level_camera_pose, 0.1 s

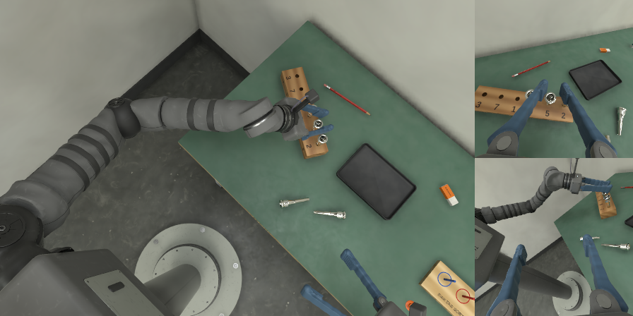R 198 754 -76, -63 33 70, 76 43 48, 124. L 240 859 307, 77 62 19, 23 0 -97, 27. Camera 983, 0 97 23, 100 0 0
R550688231437533570576543548124 L560715327577562519523500403027

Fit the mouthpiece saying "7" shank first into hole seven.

L562712318577562518523500403027
